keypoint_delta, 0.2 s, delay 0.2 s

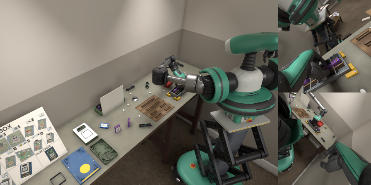R 864 642 1149, 0 100 1, -87 0 49, 3, tips 15 34 124, 16 60 125, 6 43 74, -10 40 66, -22 39 60. L 305 901 1211, 4 100 -3, -72 5 69, 7, tips 14 -32 125, 15 -62 126, 7 -45 63, -10 -42 56, -22 -42 50. Base. Camera 964, 0 62 78, 100 0 0

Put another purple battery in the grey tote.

R500500500496500502504500498t500501500i500500500m500500500r500500500l500500500 L499497500498501502504500496t500499500i500499500r500500500l501501500 B500500500
